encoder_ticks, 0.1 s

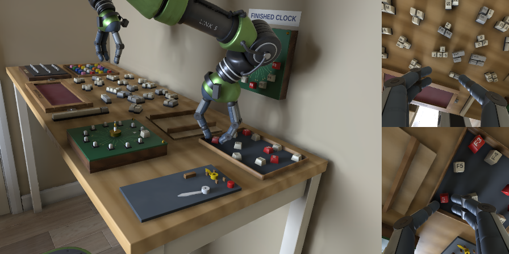R joints 12 9 62 27 -101 43, 444 -245 848, 0 0 -100, 55 -83 0, 22, tips 0 -20 145, 12 19 146, -12 19 146. L joints 22 -13 104 40 -95 86, 378 261 954, 0 -1 -100, 26 -97 1, 50, tips 0 34 145, 12 -34 146, -12 -33 147. Torso joints 837. Base. Camera -10 -746 1129, 56 74 -37, 81 -58 6
2181,2154,2756,2361,897,2535,22,0,-20,145,12,19,146,-12,19,146,2295,1904,3236,2507,962,3026,50,0,34,145,12,-34,146,-12,-33,147,837,0,0,2048

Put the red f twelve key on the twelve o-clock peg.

2179,2158,2734,2356,917,2522,20,0,-19,145,12,18,146,-12,18,146,2296,1903,3236,2507,962,3026,50,0,34,145,12,-34,146,-12,-34,147,838,0,0,2048
